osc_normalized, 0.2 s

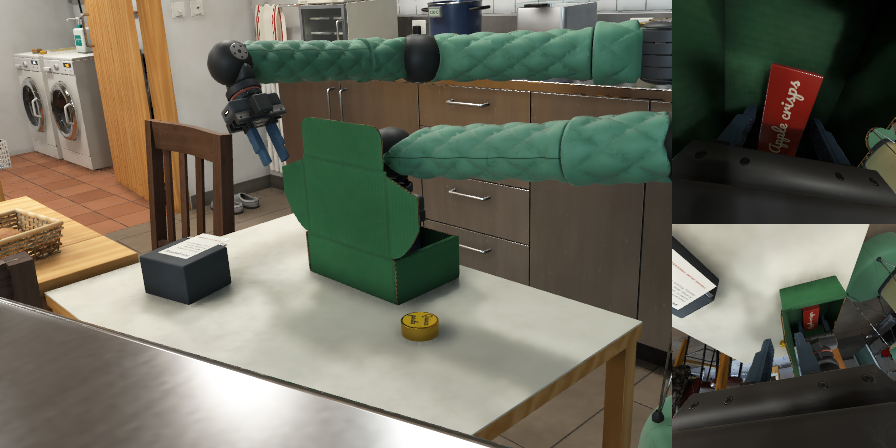R 889 -526 214, -7 57 -82, -99 -13 0, 30. L 774 -308 26, 0 0 -100, -99 -13 0, 74. Camera 1503 698 529, -49 -81 -32, -84 54 -8

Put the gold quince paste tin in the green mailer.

[0.002, 0.000, -0.002, 0.000, 0.000, 0.000, 0.45, -0.018, -0.001, 0.197, 0.000, 0.000, 0.000, -0.35]
